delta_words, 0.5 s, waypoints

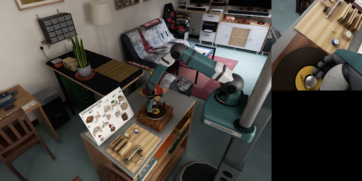R 86 952 995, 44 80 41, -59 60 -54, 40, tips 15 19 125, 23 74 125, 7 74 125. Base. Camera 1107, -4 60 80, 100 7 0

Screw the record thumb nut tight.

R right 5 near 1 ccw 64 close 1t500500500i500500500m500500500 B500500500
